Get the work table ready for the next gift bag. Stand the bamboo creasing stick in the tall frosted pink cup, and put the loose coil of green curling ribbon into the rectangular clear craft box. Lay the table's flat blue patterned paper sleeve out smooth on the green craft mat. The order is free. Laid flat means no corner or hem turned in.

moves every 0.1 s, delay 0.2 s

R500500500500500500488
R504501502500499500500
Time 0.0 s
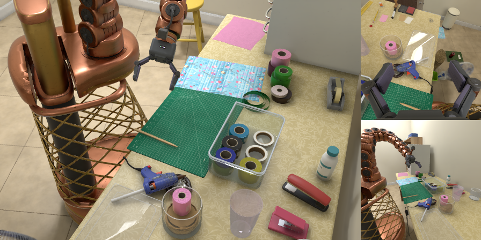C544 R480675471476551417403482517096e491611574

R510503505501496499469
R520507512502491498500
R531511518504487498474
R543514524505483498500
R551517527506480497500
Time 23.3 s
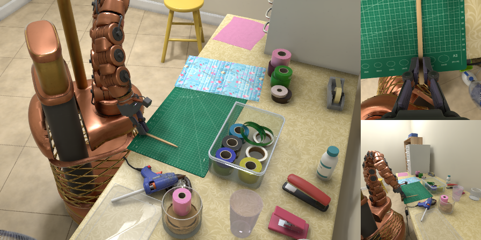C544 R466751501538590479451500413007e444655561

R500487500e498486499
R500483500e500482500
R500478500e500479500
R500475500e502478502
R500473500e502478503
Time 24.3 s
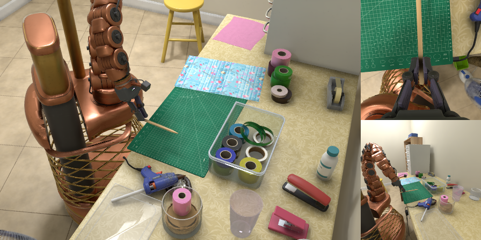C544 R466733501538590479451500413007e444638562

R500479500e500479500
R500480500e499479499
R500479500e500479500
R500479500e500479500
R500479500e500479499
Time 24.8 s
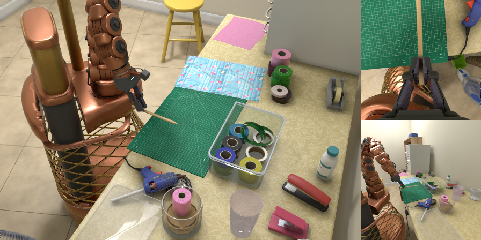C544 R466722501538590479451500413007e444627562

R500479500e500479499
R500479500e500479500
R500479500e500479500
R500480500e499479499
R501479500e500479499
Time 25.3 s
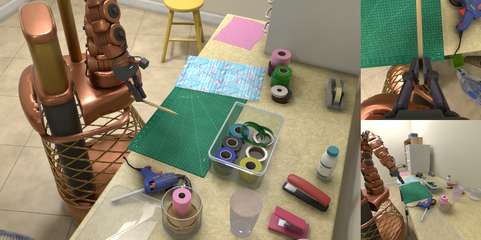C544 R466709501538590479451500413007e444614562

R501479500e500479500
R500479500e500479500
R500479500e500479500
R500479500e500479500
R500479500e500479500
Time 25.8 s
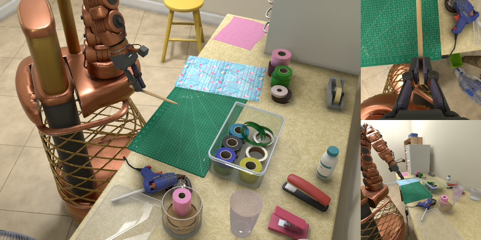C544 R466699501538590479451500413007e444605562

R500479500e500479500
R500479500e500479500
R500481500e499479498
R500485500e497480495
R500490500e498486496
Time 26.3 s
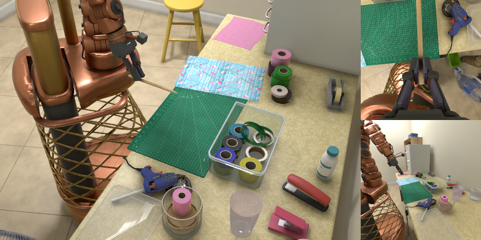C544 R466688501538590479451500413007e444594562

R500495500e500494499
Re501499501
hold
hold
R503499497501503499500
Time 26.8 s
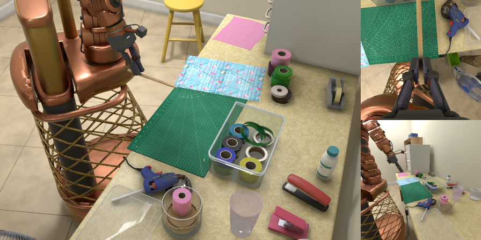C544 R466684501538590479451500413007e443588560

R506498493502506498500
R511498486504511496500
R515497481505516494500
R519497476506521493500
R521497473508524491500
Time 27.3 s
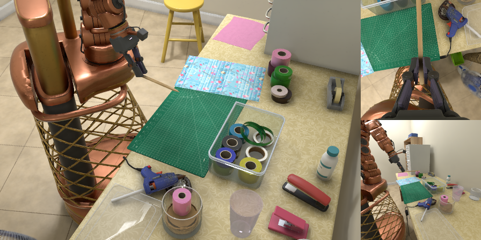C544 R469683497539590478441506420007e446588558

R522497471508525490500
R523496470508525490500
R523497470508525490500
R523497469508526489500e512506480
R523496469508526489500e511505480
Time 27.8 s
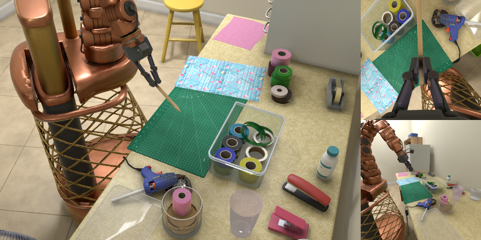C544 R481681483541588475415526454007e457592549

R524496469509526489500
R523497469509526488500
R524496468509526487500
R523498468509526487500
R523497468509526487500
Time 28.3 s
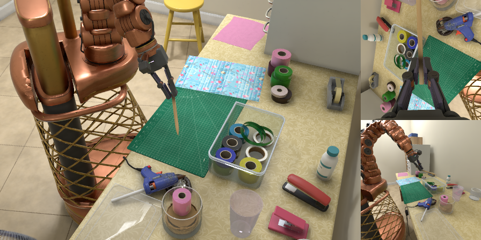C544 R494680467544585470412547501007e465596539

R523496468509526487500
R523498468510526487500
R524498468510525487500
R523498468509525486500
R524498468509525486500
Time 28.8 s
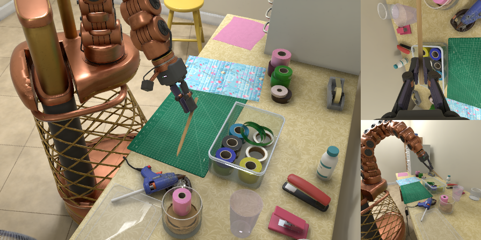C544 R507679451546582465434558548007e471601528

R523499468510524486500
R523498468510524485500
R523499468510524484500
R523499468510524484500
R523498468510524484500
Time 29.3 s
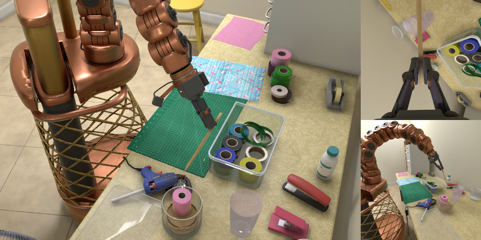C544 R520679434548578460476555580007e475607515

R523499467510523484500
R524499468510523484500
R524500468510523483500
R525500468510522483500
R524500467510522483500
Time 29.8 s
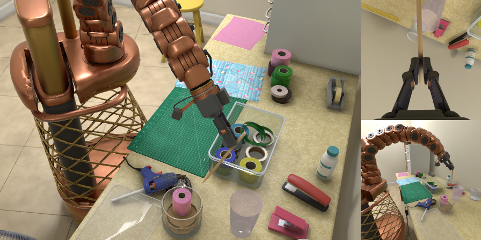C544 R533678418549574455525538589007e475615500

R524501468510522483500
R521500471509520484500
R518500475508517486500
R513499481505512490500
R507502488503508494500
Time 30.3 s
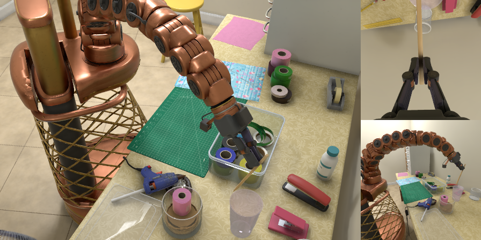C544 R546678402551570450566506575007e479627482

R503500494501504497500
hold
hold
hold
R499507500
R499516500
